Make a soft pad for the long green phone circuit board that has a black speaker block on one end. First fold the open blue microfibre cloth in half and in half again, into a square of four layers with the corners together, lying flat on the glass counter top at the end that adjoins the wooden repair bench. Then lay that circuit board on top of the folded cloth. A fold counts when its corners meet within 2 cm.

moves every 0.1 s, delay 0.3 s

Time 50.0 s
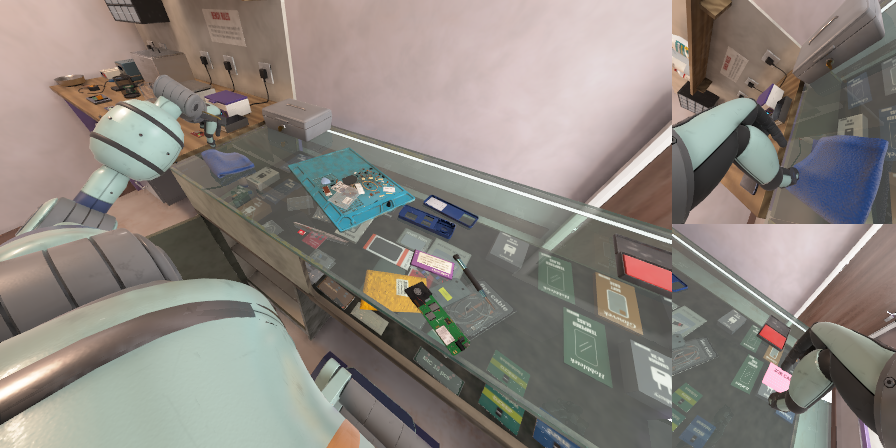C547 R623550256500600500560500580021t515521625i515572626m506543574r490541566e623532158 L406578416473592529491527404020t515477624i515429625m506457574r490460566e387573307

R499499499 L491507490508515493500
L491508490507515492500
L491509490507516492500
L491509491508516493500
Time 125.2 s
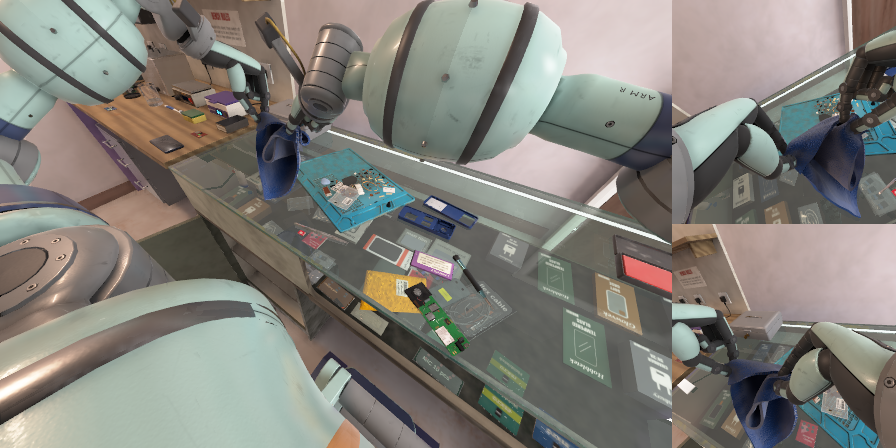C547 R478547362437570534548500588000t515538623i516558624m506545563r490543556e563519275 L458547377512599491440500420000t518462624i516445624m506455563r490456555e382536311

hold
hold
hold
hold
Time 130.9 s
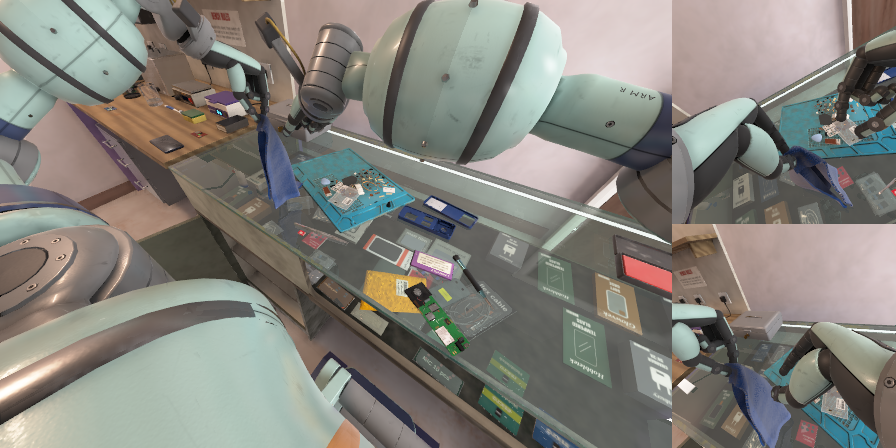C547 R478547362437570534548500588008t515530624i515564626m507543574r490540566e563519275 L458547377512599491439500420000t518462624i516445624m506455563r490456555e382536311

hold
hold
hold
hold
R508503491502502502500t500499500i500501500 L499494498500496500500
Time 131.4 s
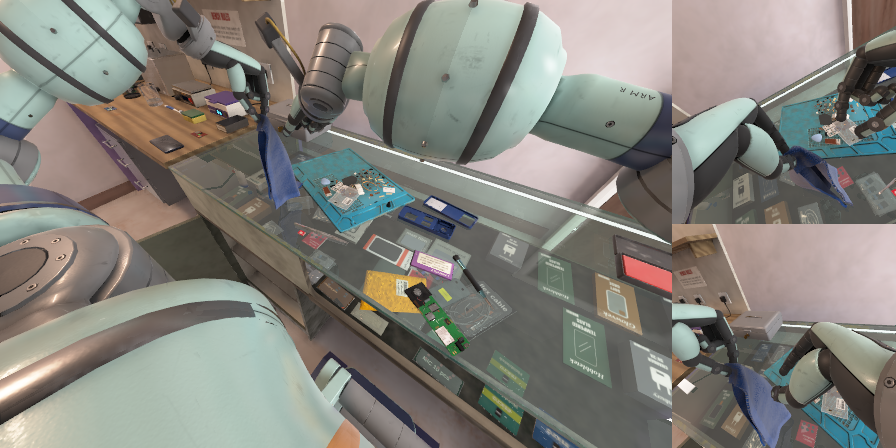C547 R478547362437570534548500588008t515530624i515564626m507543574r490540566e563519275 L458547377512599491439500420000t518462624i516445624m506455563r490456555e382536311

R518507483503504504500t500495500i500504500 L499488497500492500500
R528511475504505507500t500492500i500507500 L500482496501488500500
R533515470505506508500t500490500i500510500e547522487 L501479496501486500500
R530519471506507509500e541526487 L501478496500485500500t499485495
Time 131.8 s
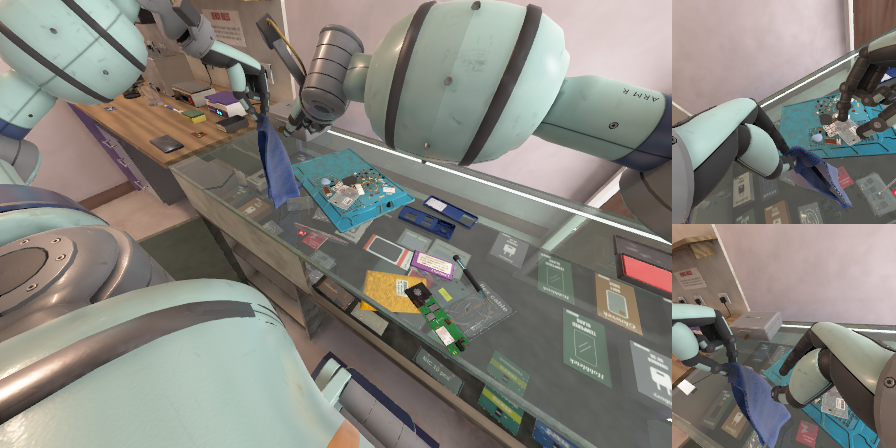C547 R481548360437568537550500587008t515530624i515564626m507543574r490540566e569520274 L458545377512599491443500418000t518462624i516445624m506455563r490456555e382536311

R523521477507508510500e533536489 L500480496500485500500
R515524483508508510500e522550493 L500483495500485500500
R510524487508508509500e515557493 L501486495500485500500i502514494
R508524489508508509500e509562491 L501490494500485500500
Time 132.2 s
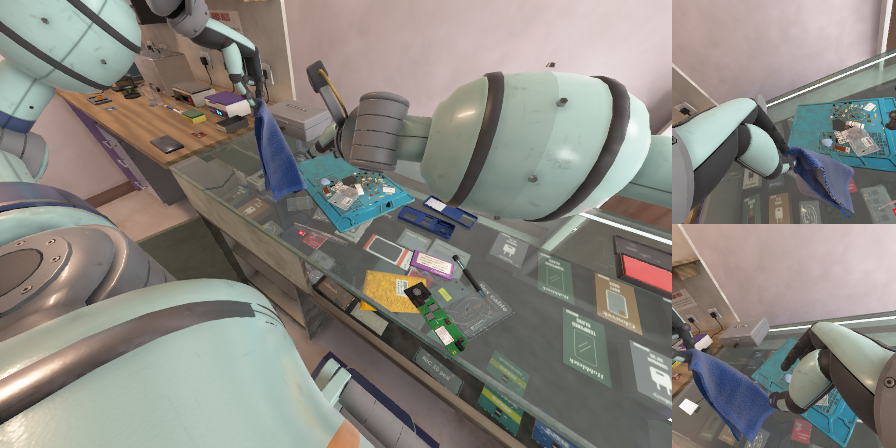C547 R493554349433556549558499581023t515520624i515574626m507543574r490540566e585531269 L458537376514599494461500408000t518462624i516445624m506455563r490456555e385535316

R507522490508508509500e504560489 L502492494501486500500t500485494
R505517491506507507500e502549488 L503493493501486500500
R504513493504505505500e502535489 L503494493500485500500
Re502518493 L503493493500485500500
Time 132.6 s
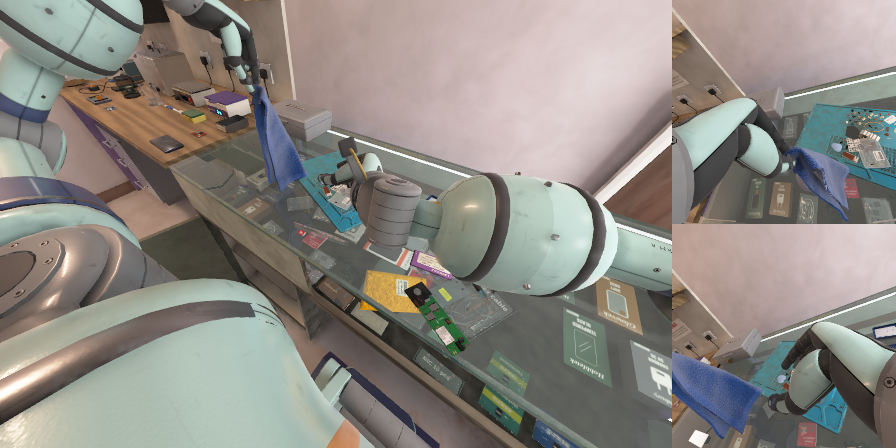C547 R499564344433539563568499574024t515520624i515575626m507543574r490540566e588555266 L459531374515599498483500401000t517461624i516444624m506455563r490456555e388534319

R500502499 L503494493500486500500
R499499499501500500500 L502494494500487500500
L502495495500488500500e516491513
L502495495500490500500e512487509
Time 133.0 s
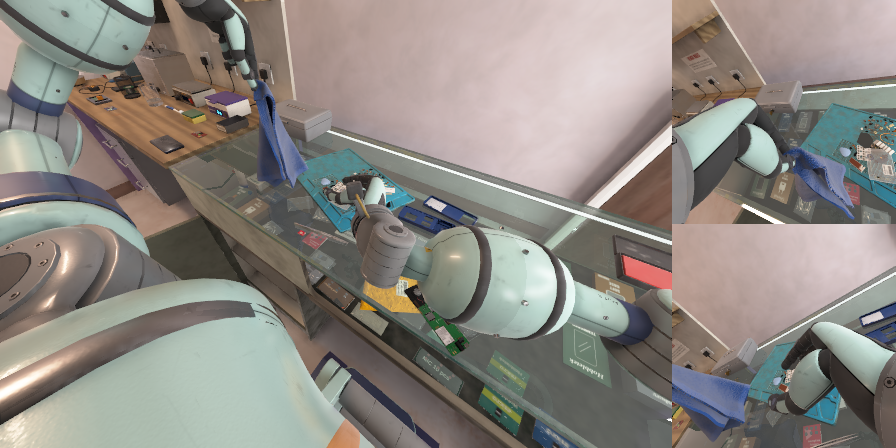C547 R501568343434532568572500569024t515520624i515575626m507543574r490540566e588565264 L461529372515599501505501400000t517461624i516444624m506455563r490456555e393533324

L501495495500492501500e509485506
L502497495499492501500e508482504
L501497496500493500500e507482502
L500495496500492499500e506481501
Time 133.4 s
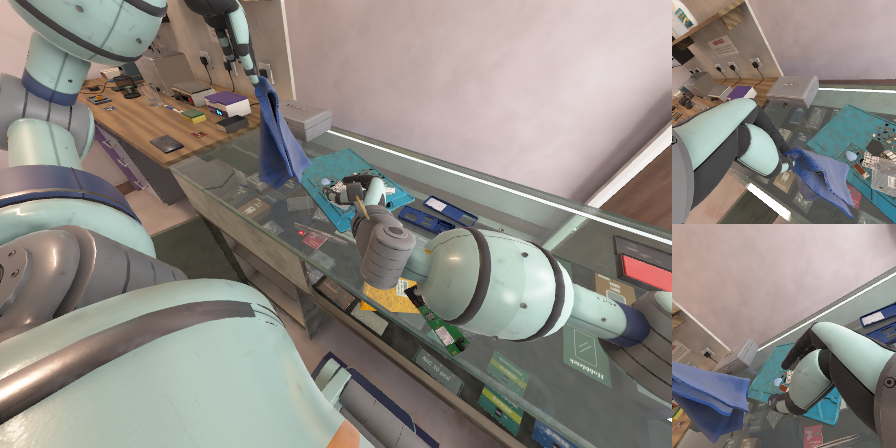C547 R501568343434531569572500569024t515520624i515575626m507543574r490540566e588565264 L462527370515599504522501403000t516461624i516444624m506455563r490456555e395529326

L501495495500491500500e507476500
L502495494500489500500e508472499
R499500499 L502495495500489500500e508474499
L501495496500491500500e508476499
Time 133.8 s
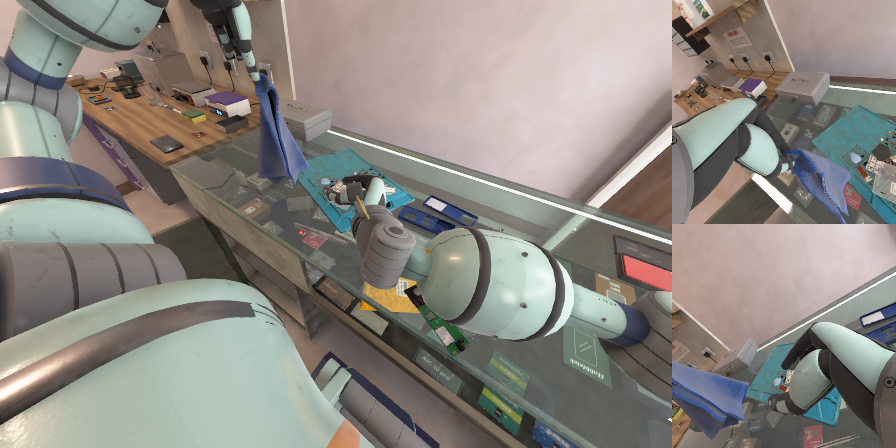C547 R501568343434531569572500569024t515520624i515575626m507543574r490540566e588565263 L463526369514599505534500406000t516461624i516444624m506455563r490456555e396522325

L500497497500495500500e507483500
L499498498500498500500
hold
hold
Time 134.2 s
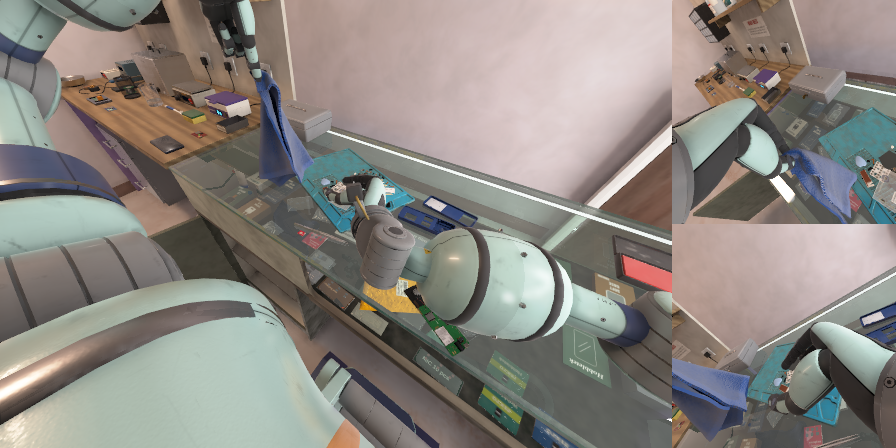C547 R501569343434531569572500569024t515520624i515575626m507543574r490540566e588565264 L464525368513599507547500412000t516461624i516444624m506455563r490456555e396515323

hold
hold
hold
hold
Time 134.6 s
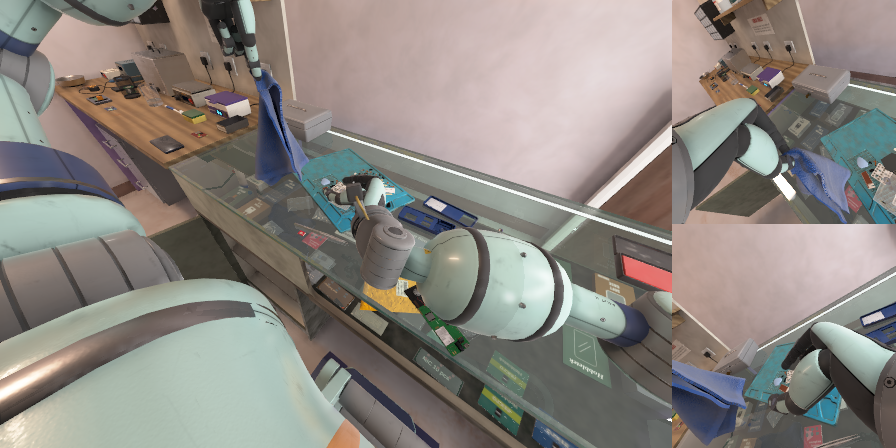C547 R501569343434531569572500569024t515520624i515575626m507543574r490540566e588565264 L464524368513599507548500412000t516461624i516444624m506455563r490456555e396515323

hold
hold
hold
hold
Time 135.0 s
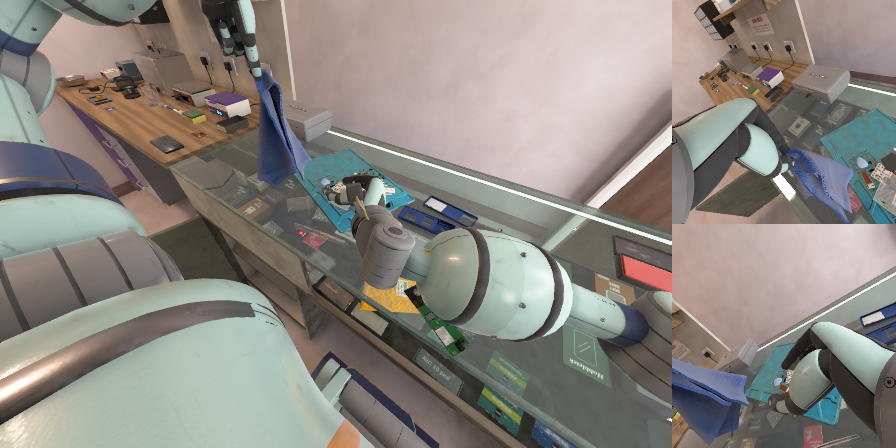C547 R501569343434531569572500569024t515520624i515575626m507543574r490540566e588565264 L464524368513599507548500412000t516461624i516444624m506455563r490456555e396515323

hold
hold
L499499498
hold
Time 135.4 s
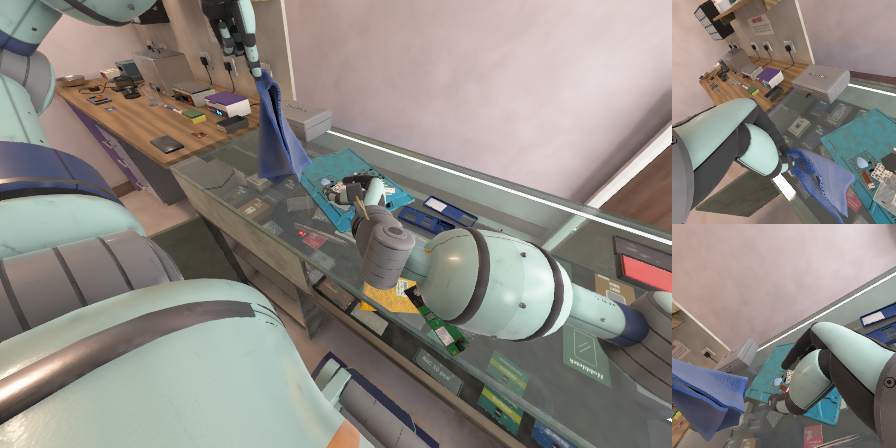C547 R501569343434531569572500569024t515520624i515575626m507543574r490540566e588565264 L464524368513599507548500412000t516461624i516444624m506455563r490456555e396515323

hold
hold
hold
hold
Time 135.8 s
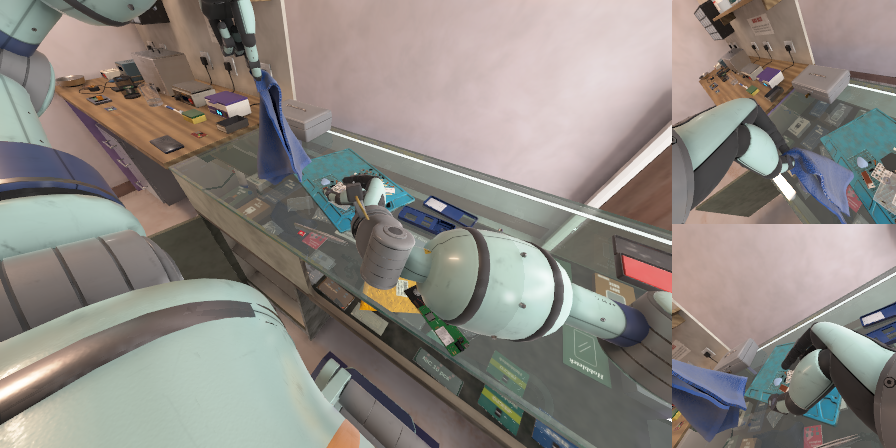C547 R501569343434531569572500569024t515520624i515575626m507543574r490540566e588565264 L464524367513599507548500412000t516461624i516444624m506455563r490456555e396515323

hold
hold
hold
hold
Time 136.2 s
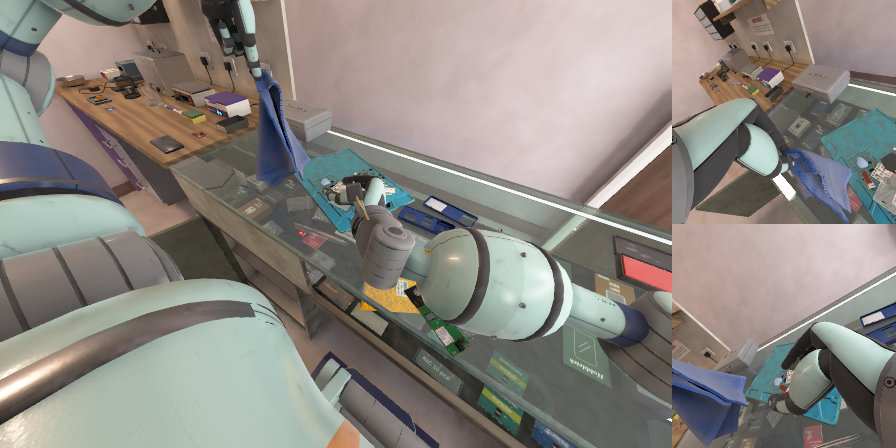C547 R501569343434531569572500569024t515520624i515575626m507543574r490540566e588565264 L464524367513599507548500412000t516461624i516444624m506455563r490456555e396515323

hold
hold
hold
hold
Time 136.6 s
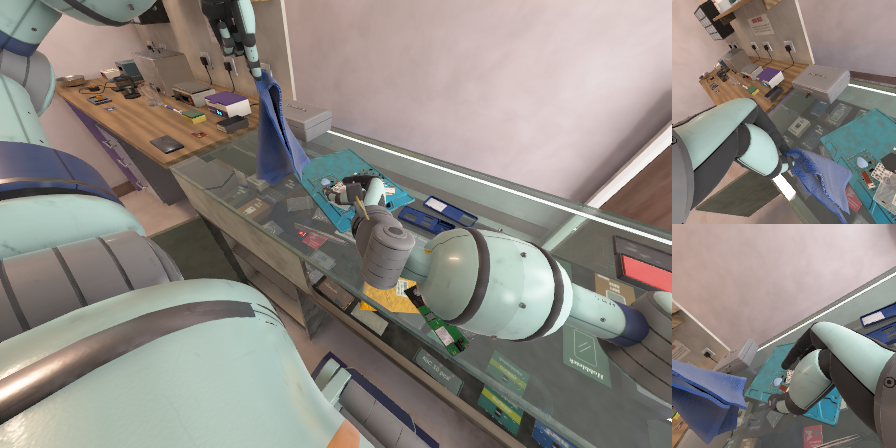C547 R501569343434531569572500569024t515520624i515575626m507543574r490540566e588565264 L464524367513599507548500412000t516461624i516444624m506455563r490456555e396515323

hold
hold
hold
hold
